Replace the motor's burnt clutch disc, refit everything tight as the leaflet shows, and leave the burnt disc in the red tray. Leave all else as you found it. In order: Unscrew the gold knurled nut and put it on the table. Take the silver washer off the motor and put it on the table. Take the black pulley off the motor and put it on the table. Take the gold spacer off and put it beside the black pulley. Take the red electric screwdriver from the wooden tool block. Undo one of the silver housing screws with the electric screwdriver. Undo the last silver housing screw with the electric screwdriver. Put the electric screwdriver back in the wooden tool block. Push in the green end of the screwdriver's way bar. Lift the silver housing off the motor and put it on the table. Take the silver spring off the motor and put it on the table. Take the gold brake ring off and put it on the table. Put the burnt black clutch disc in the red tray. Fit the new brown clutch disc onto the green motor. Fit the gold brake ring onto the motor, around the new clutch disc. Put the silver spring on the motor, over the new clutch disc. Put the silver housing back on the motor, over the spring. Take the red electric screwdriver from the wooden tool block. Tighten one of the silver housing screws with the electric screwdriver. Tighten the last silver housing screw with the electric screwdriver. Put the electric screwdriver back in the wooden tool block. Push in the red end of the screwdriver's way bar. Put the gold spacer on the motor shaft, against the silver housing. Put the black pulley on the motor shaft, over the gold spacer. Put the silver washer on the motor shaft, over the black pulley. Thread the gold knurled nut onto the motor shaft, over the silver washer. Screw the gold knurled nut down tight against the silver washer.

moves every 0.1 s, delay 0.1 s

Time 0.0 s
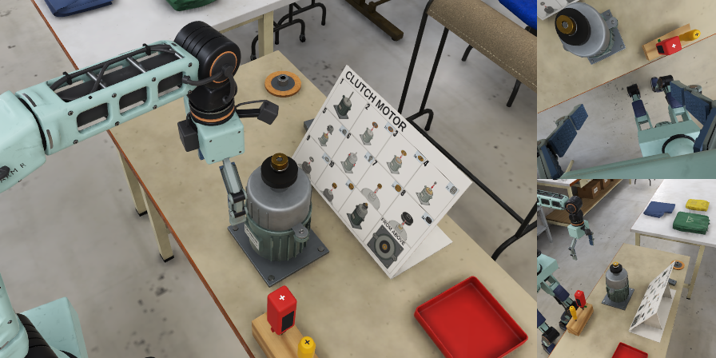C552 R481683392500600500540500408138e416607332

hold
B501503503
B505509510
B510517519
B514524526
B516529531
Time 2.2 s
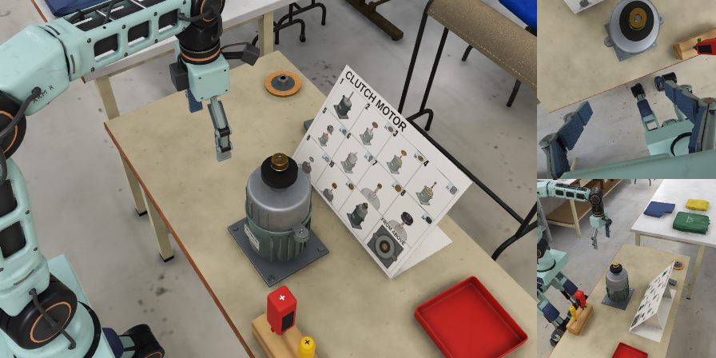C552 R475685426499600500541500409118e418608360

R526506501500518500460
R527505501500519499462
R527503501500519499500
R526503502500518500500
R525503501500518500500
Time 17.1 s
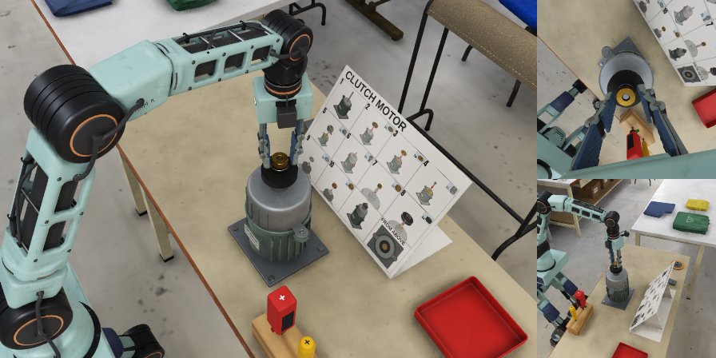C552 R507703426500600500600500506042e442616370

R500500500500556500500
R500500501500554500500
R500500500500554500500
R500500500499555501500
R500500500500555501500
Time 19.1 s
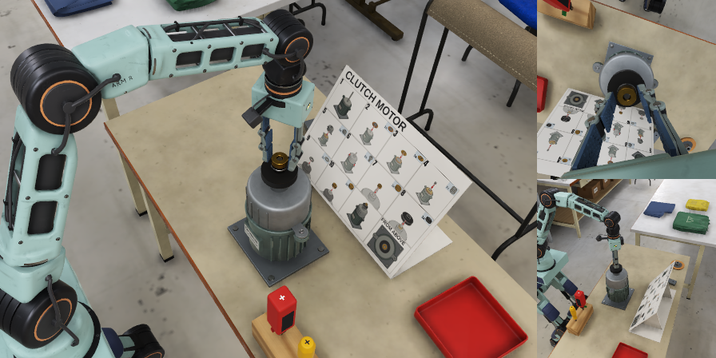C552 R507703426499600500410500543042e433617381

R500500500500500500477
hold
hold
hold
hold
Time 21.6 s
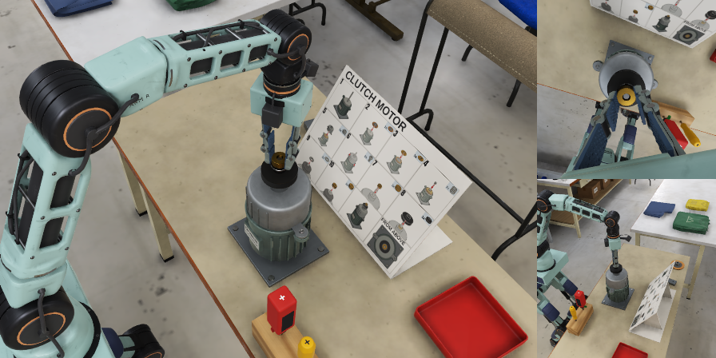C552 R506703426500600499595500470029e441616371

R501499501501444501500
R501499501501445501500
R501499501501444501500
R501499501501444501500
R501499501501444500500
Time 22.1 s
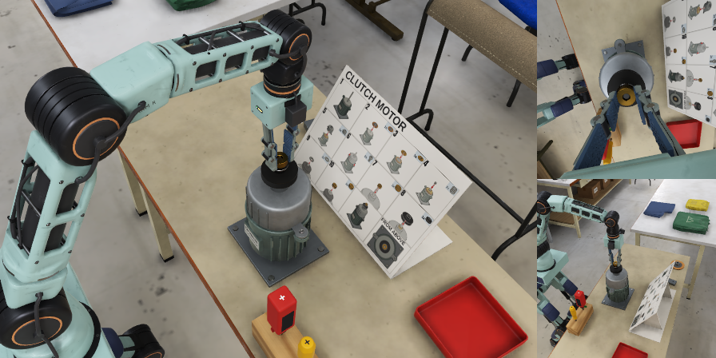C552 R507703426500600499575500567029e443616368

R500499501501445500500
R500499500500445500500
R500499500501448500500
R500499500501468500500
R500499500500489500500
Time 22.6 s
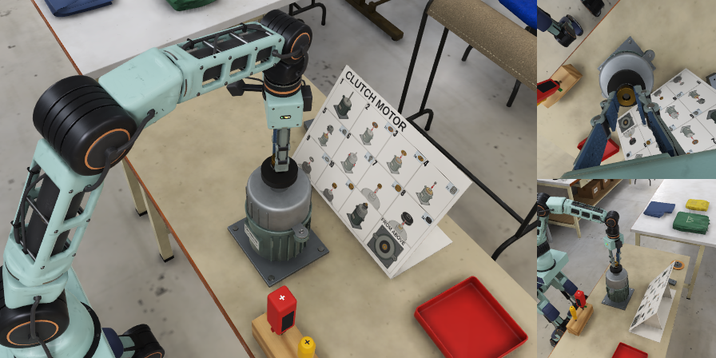C552 R507703426500600500481500598029e446617365

hold
hold
hold
R500499500500500500513
hold
hold
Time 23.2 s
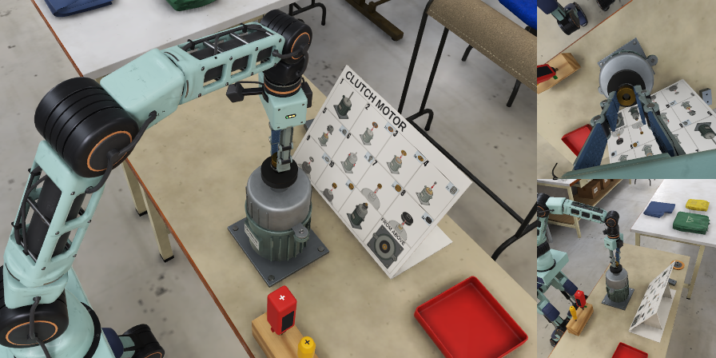C552 R507703426500600499471500596031e446617364

R500500500
R500500500500504500500
R500500500500523500500
R500500500500544500500
R500500500500553500500
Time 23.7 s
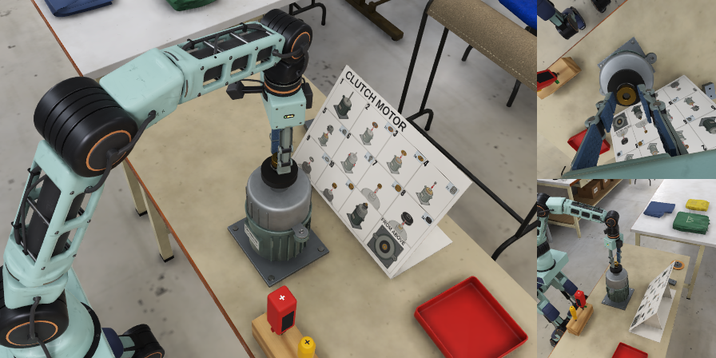C552 R507703426500600500486500599042e446617365

R500500500500555500500
R500500500500555500500
R500500500500555500500
R500500500500555501500
R500500500500555501500
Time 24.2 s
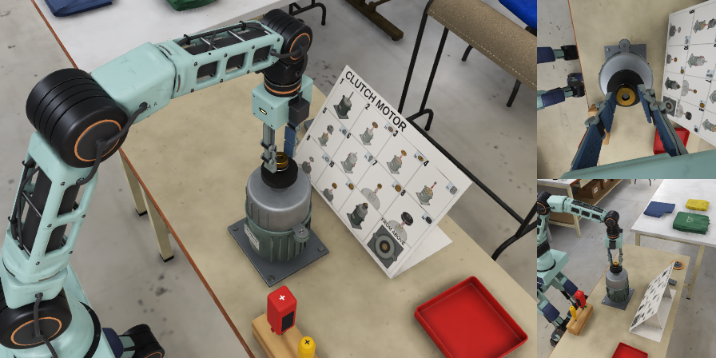C552 R507703426500600500578500563042e443616368

R500501500499555500500
R500500500499555500500
R500500500500555500500
R500500500500555500500
R500500500500554500500
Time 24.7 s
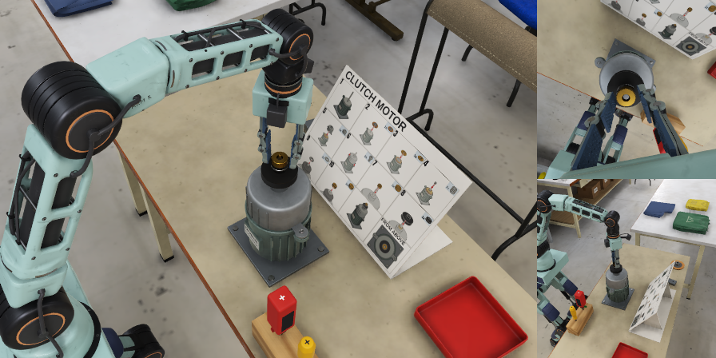C552 R507703426500600500593500463042e440616371

R500500500499555500500
R500500500500555500500
R500500500500555500500
R500500500500555500500
R500500500500555501500
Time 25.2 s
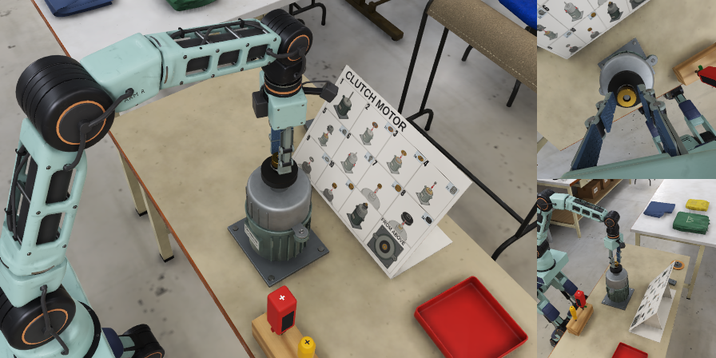C552 R507703426500600500516500401042e438616374

R500500500500555501500
R500500500499555500500
R500500500499555500500
R500501500500555500500
R500501500500555500500
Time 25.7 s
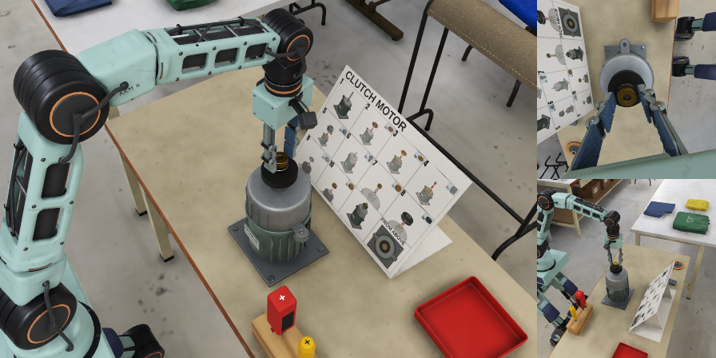C552 R507703426499600500422499437042e436617377

R500500500499555500500
R500500500499555500500
R500500500500551500500
R500500500500532500500
R500500500500511500500
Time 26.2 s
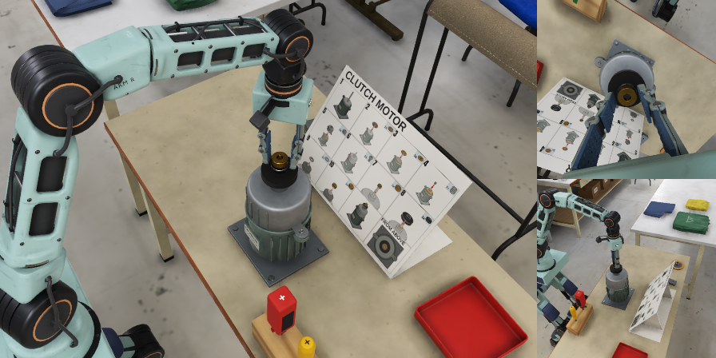C552 R507703426499600500406500534042e433617380

hold
hold
R500500500500500500477
hold
hold
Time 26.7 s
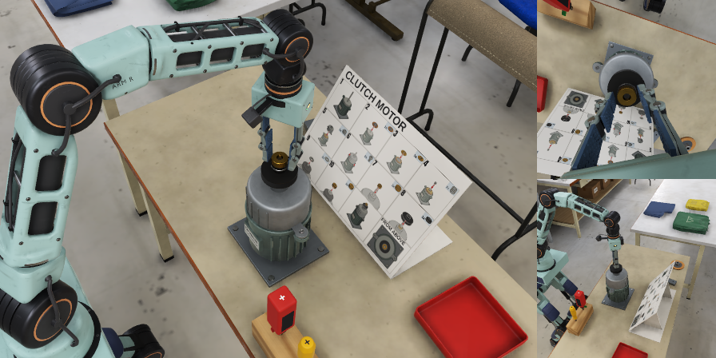C552 R507703426499600500410500543040e433617381

hold
hold
hold
R501499500500496500500
R501499500500476500500
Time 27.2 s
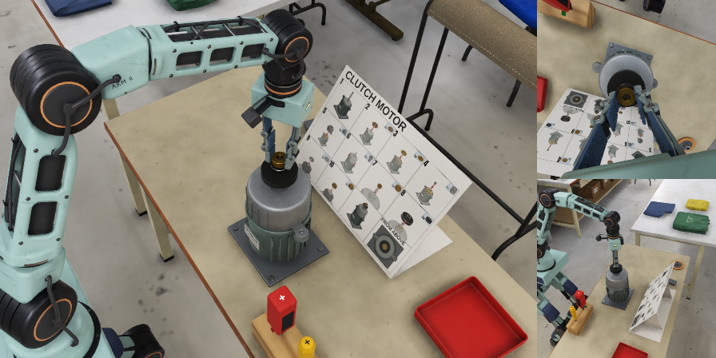C552 R507703426499600500410499543029e433617381

R501499500500456500500
R501499500501446500500
R501499500501445500500
R501499500501445499500
R501499500501445500500
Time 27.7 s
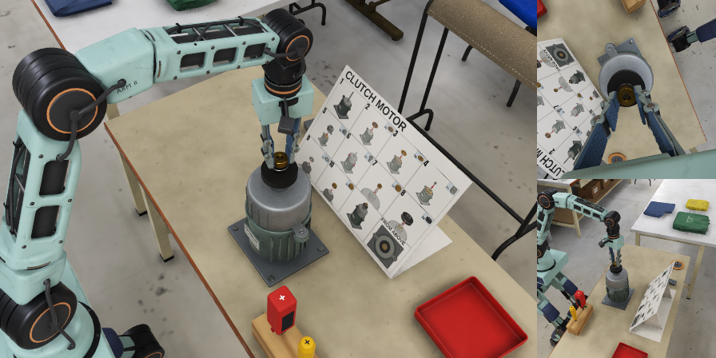C552 R506703427499600499409499459029e435617378

R501499500501445500500
R501499500501444500500
R502499500501445500500
R502499500501444500500
R502499500501445500500
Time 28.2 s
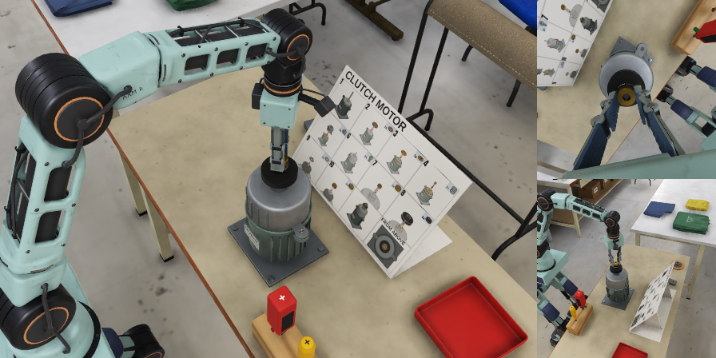C552 R506703426499600499490499401029e438616375

R502499500501445500500
R502499500501445500500
R502499500502445500500
R502499500502445500500
R501499501501445500500
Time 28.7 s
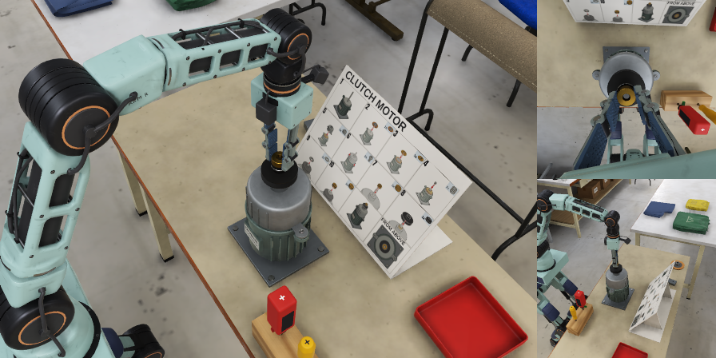C552 R506703426500600499581500441029e440616372

R501499501501444500500
R501499501501445501500
R501499501501445501500
R501499501501444501500
R501499501501445501500
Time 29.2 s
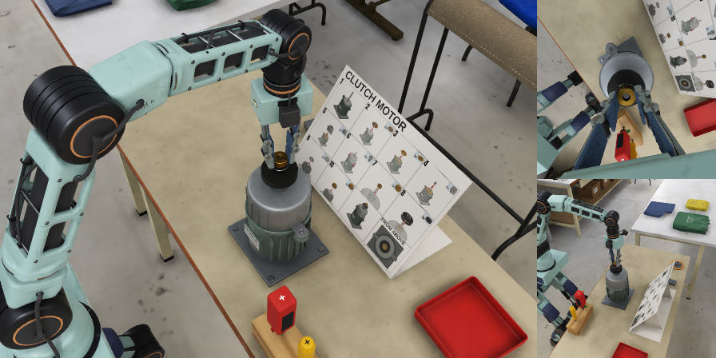C552 R506703426500600499591500541029e442616369

R501499501501445500500
R501499500501445500500
R501499500500445500500
R501499500500445500500
R501499500501449500500e503501497
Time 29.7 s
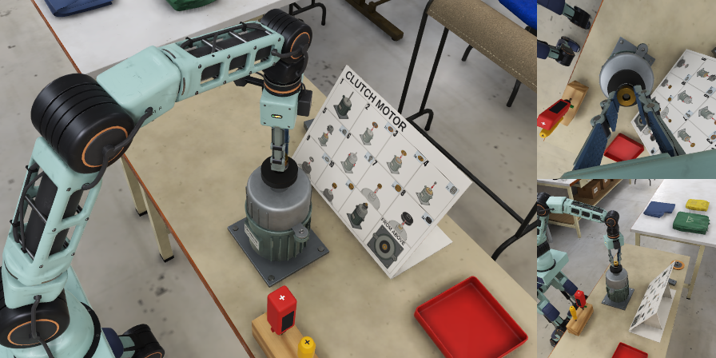C552 R507703426500600499510501599029e445617366

R500499500501467500500
hold
hold
hold
R501499500500500500513
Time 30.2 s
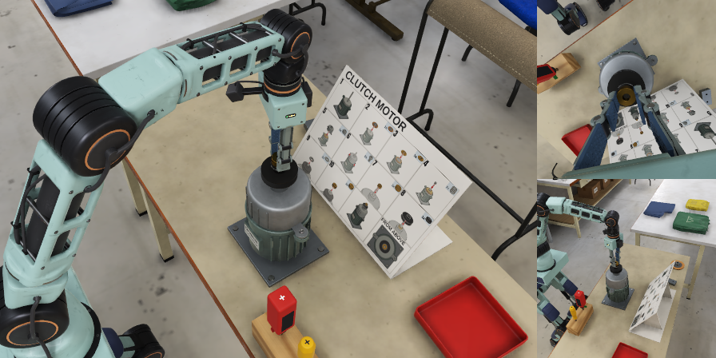C552 R507703426500600500471500596029e446617365

hold
hold
hold
R499500500500513500500
R499500500500535500500
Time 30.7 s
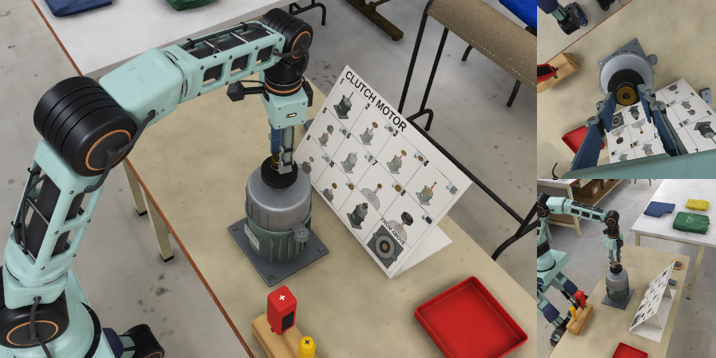C552 R507702426500600499474500596042e446617365

R500500500500550500500
R500500500500554500500
R500500500500555500500
R500500500500555500500
R500500500500555500500
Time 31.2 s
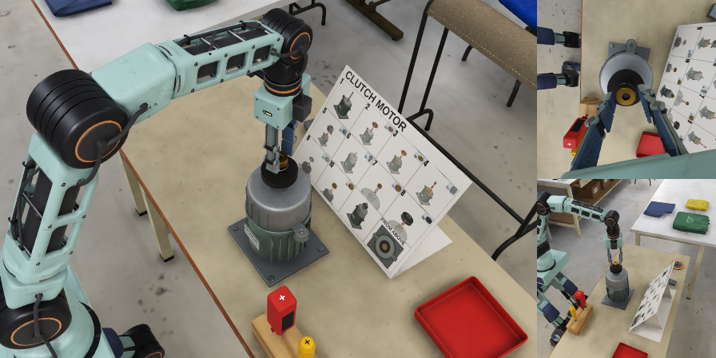C552 R507702426500600500563500578042e443617367

R500500500500555500500
R500500501500555501500
R500500500500556501500
R500501500499555500500
R500500500499555500500
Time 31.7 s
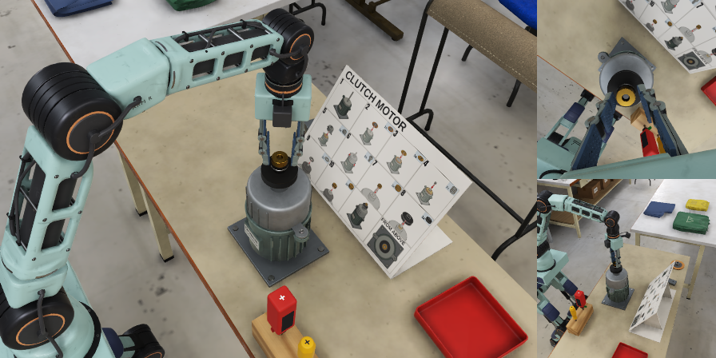C552 R507702426499600500599501484042e441616370

R500500501500555500500
R500500500500555500500
R500500500500555500500
R500500500500555500500
R500500500500554500500
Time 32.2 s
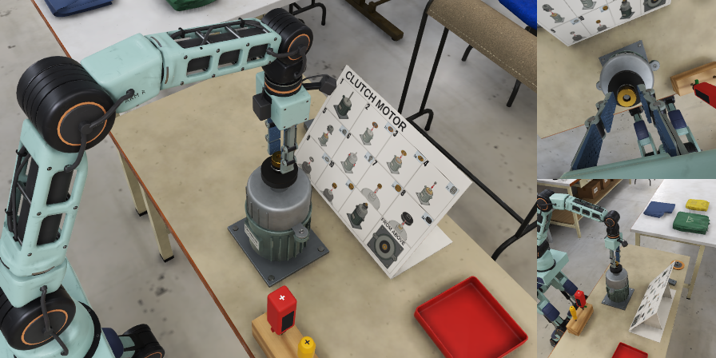C552 R507702426500600500536500407042e438616373

R500500500500555501500
R500500500499555501500
R500500500499555500500
R500500500499555500500
R500500499500555500500
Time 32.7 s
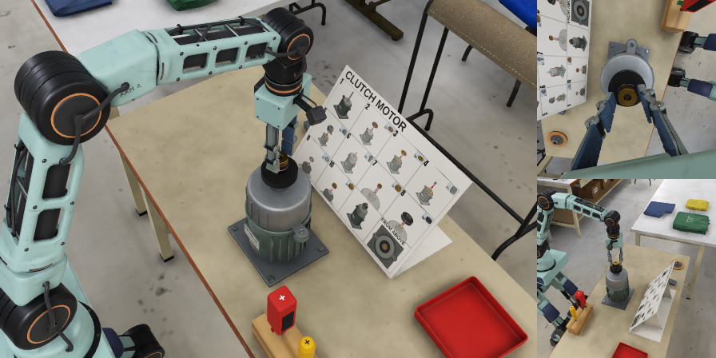C552 R507702426500600499437499422042e436617376

R500501500500555500500
R499500500500555500500
R500500500499556500500
R500500500499555500500
R500500501500543500500
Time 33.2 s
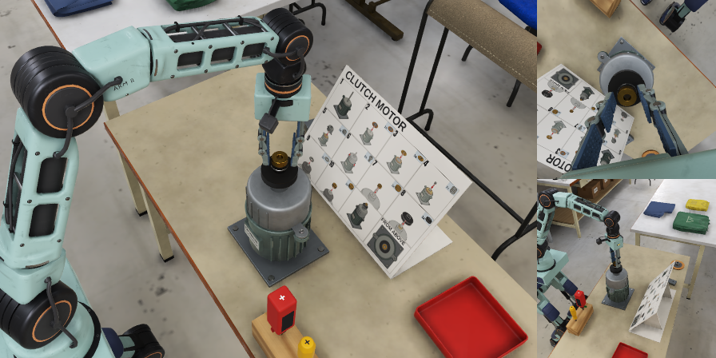C552 R507702426500600500401500516042e434617380

R500500500500521500500
hold
hold
hold
R500500500500500500477
hold
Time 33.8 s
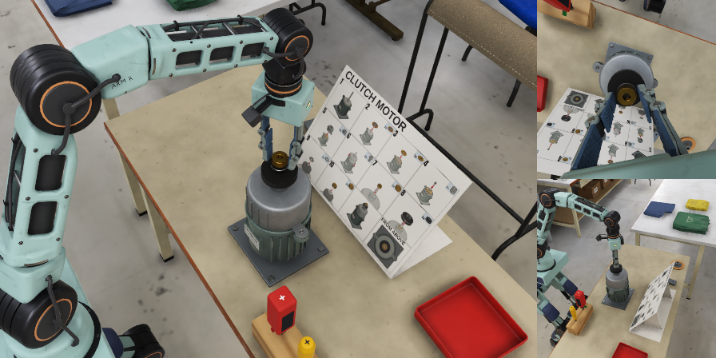C552 R507702426500600500410500543042e433617381

hold
hold
hold
hold
R501500499500487500500
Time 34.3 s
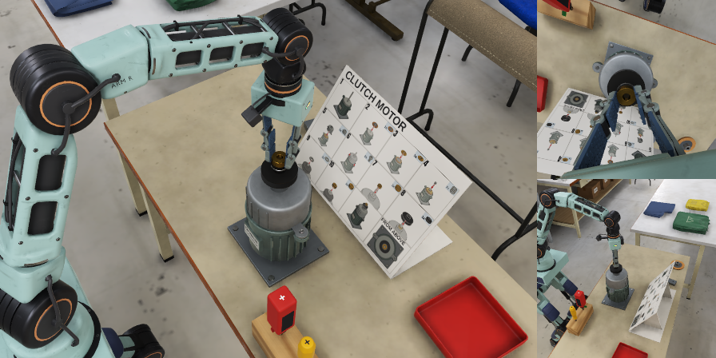C552 R507702427500600500410500543029e433617381

R501500499500466500500
R501500499500451500500
R501500499501446500500
R501500499501447500500
R501500499501446500500
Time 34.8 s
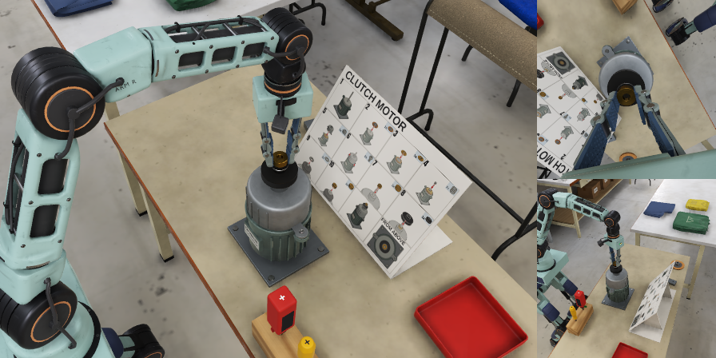C552 R506702427499600500404499471029e435617379

R501499499501446500500
R502499499501446500500
R502499500501446500500
R502499500501446500500
R502499500501445499500
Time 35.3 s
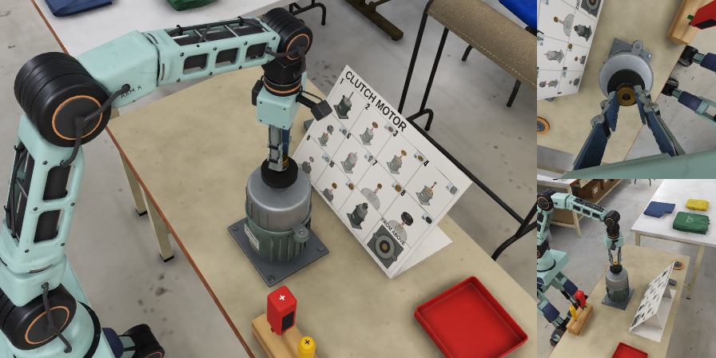C552 R506702426499600499474499403029e437617376

R502499500501446499500
R502499500501446500500
R502499500501446500500
R502499500502447500500
R502499501502446500500
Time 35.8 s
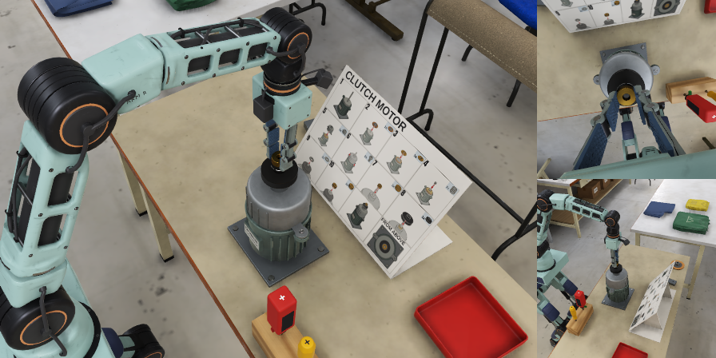C552 R506702426500600499569499428029e439616373

R502499501501446500500
R502499501501446500500
R501499501501446501500
R501499501501445501500
R501499501501446501500
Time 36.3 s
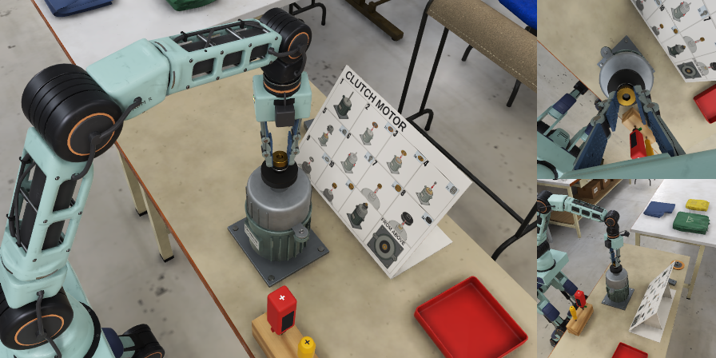C552 R506702426500600499598500521029e441616370

R501499501501446501500
R501499501501446501500
R500499501501446500500
R500496501501459500500
R500491500500480500500
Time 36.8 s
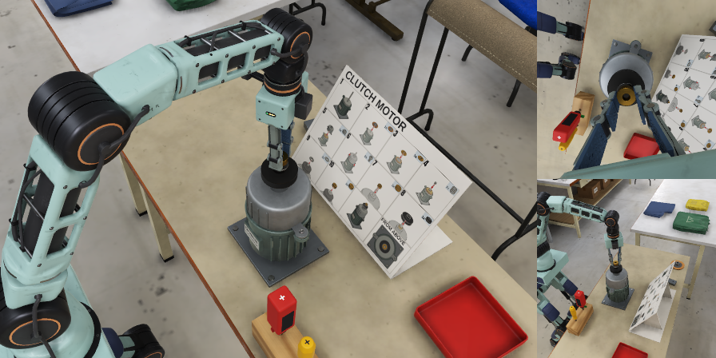C552 R507702426500600500535500594029e444617366

R500487500
R500486500
R500489500
hold
hold
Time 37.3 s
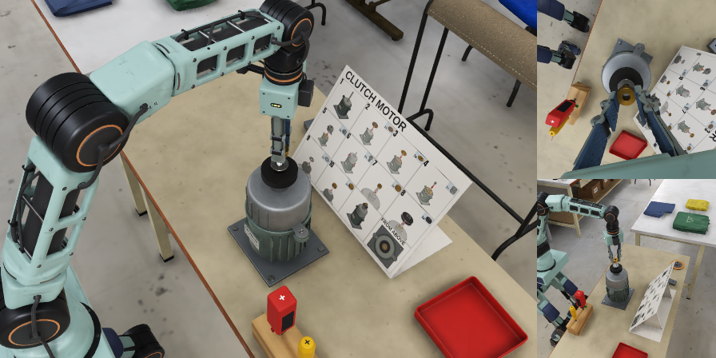C552 R507696426500600500526500597029e444616366

hold
R497498501500502500500
R495496503500505501500
R490495507500510500500
R487497510500514500500
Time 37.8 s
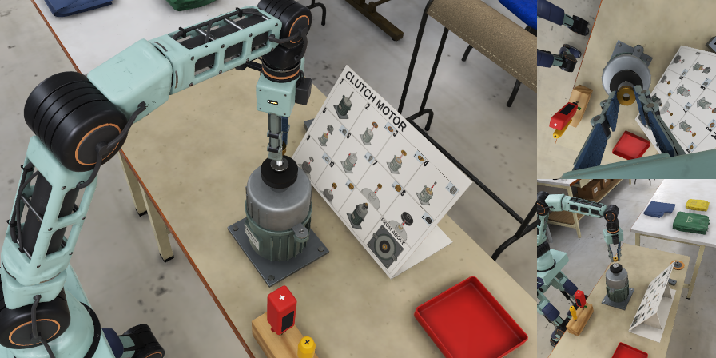C552 R505695427499600500531500595029e443616366

R483501512500517500500
R481506514500518500500
R480512515500518500500
R479518516500519501500
R479524516500519501500
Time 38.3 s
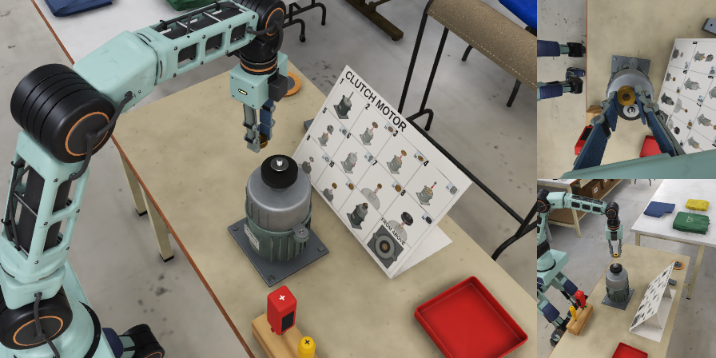C552 R495698435500600500560500580029e439615368

R479528516500518500500
R479532516500518500500
R479536516500518500500
R479539516500518500500
R479541515500519500500
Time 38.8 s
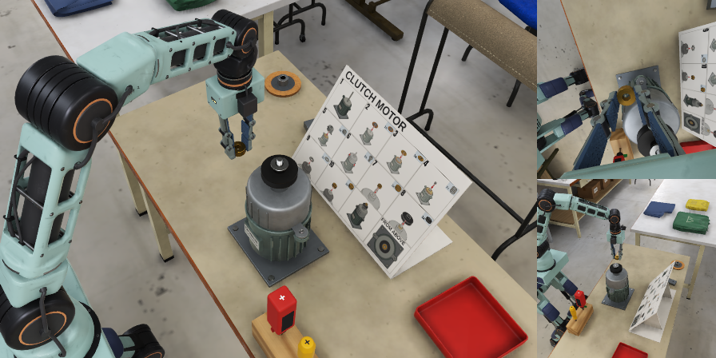C552 R484716444499600499584501554029e439617374

R481543514500519500500
R482544513500518500500
R483545513501518500500
R485546512501519500500
R487546510500519499500
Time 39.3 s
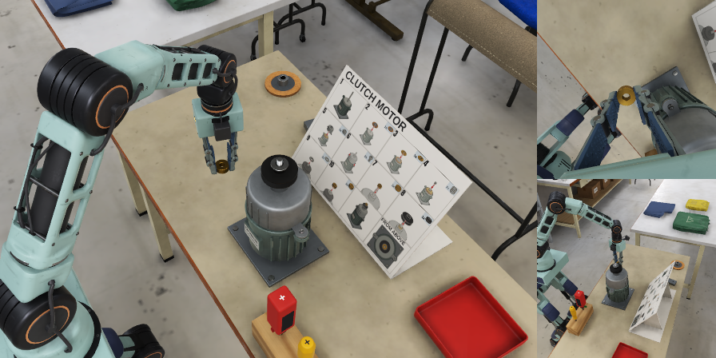C552 R474741452499600500598501521029e441622385

R489545508500518500500
R491544506500518500500
R494541504500518500500
R496534503501515499500e498515520
R498526501501510499500
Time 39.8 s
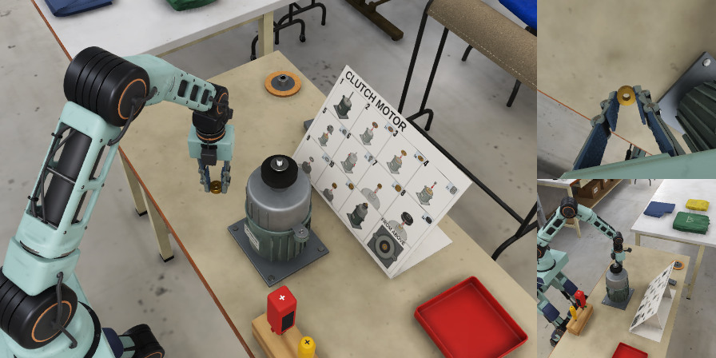C552 R469765455499600499599501487029e443632398

R499522500500505500500
R500521500
R500516500
R500510500
R500505500
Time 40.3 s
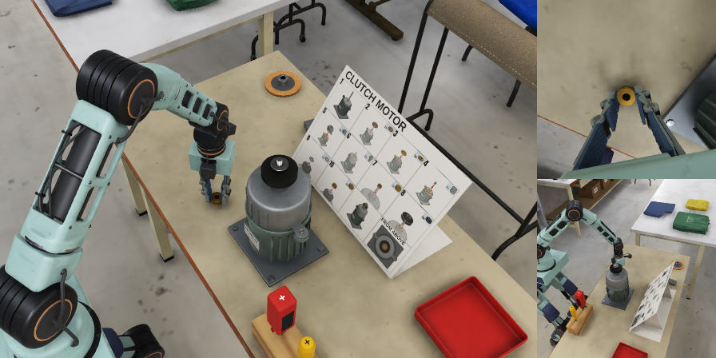C552 R469776456499600499598501480029e444638405

R500502500
hold
hold
R500501500
hold
hold
R500502500500500500520
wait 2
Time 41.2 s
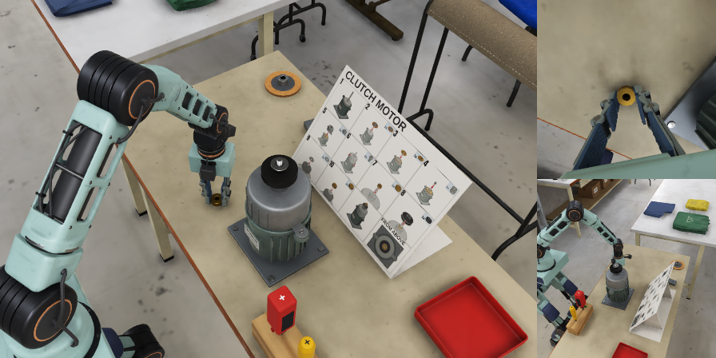C552 R469777455500600499598500480029e444639405

hold
hold
hold
R500498500
R500491500
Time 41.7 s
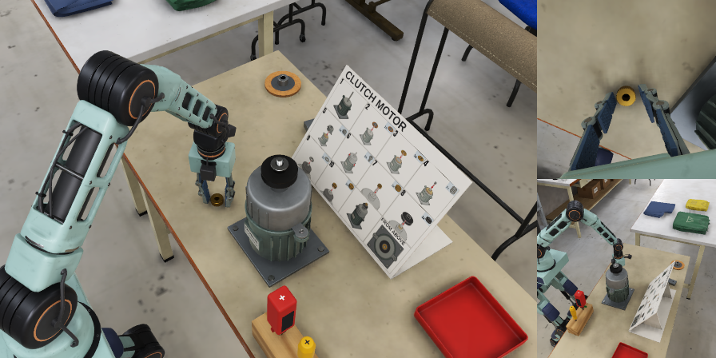C552 R469777456500600500598500480048e444639405

R500477500500501500500
R500463499500503500500
R502453498500505500507
R504448498500506500500
R505447497500506500500
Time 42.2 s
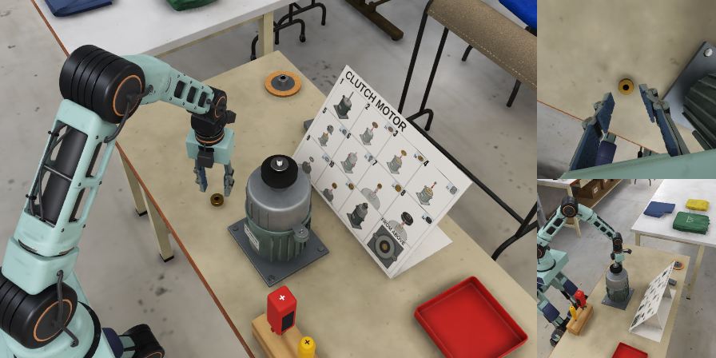C552 R469762455500600500597500476049e440631399

R507446495499507500500
R509447493499507501500
R511448493499507501500
R512449491499507500500
R514449489500508500500
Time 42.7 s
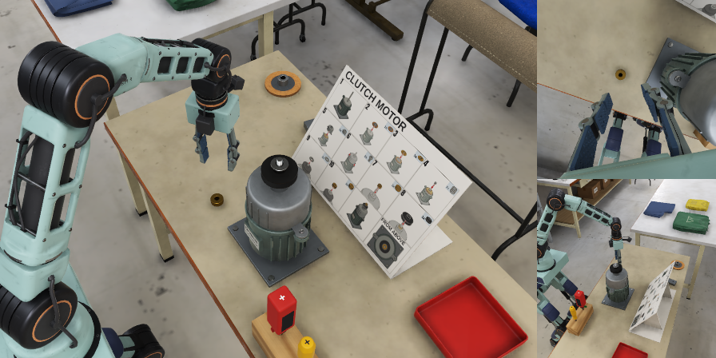C552 R473733452500600500593500464056e434620386

R518450487500509500500
R521452485499509500500
R523455483499510500500
R526457481500511501500
R530461479500512501500
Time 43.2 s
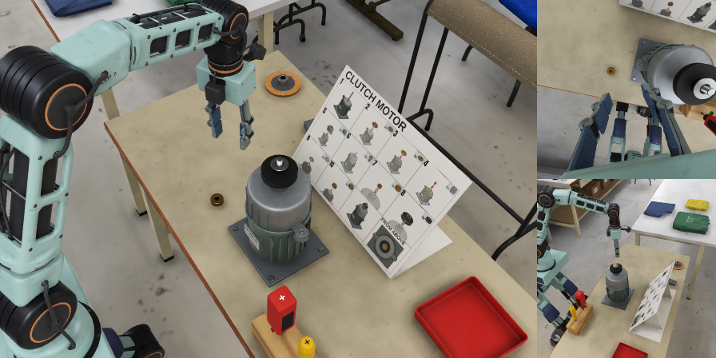C552 R483705445500600500586500449056e431615377

R533467476499513500500
R534478475499515500500
R532491476499515500500
R528506480499515500500
R521519485500515500500
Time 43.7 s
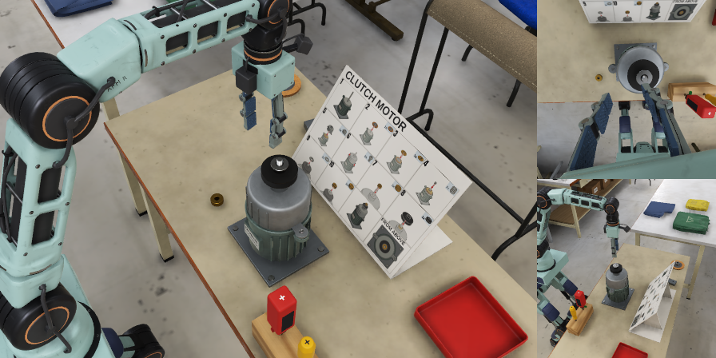C552 R500690431499600500570501428056e434615373

R514527489500513499500
R507530494500509499500
R502525498500505500500
R501517500
R501509500500501499500
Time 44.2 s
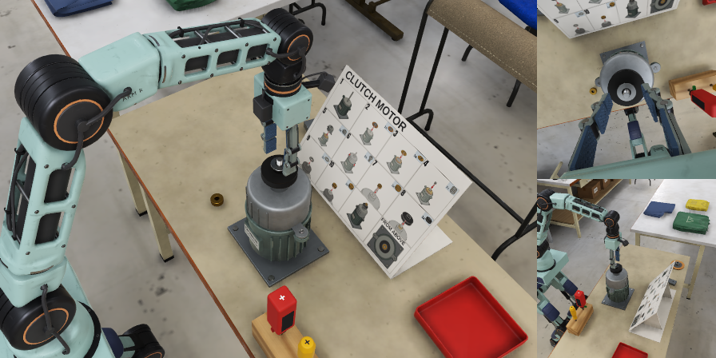C552 R506703426499600500554501416056e438616374

hold
hold
hold
R500500500500500500468
hold
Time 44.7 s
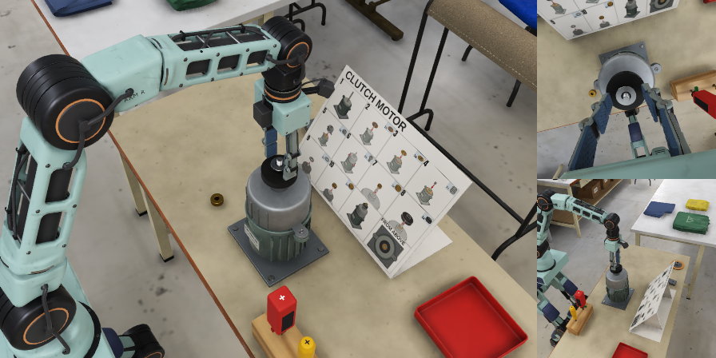C552 R507706426500600500553500415056e438616374

hold
hold
hold
hold
hold
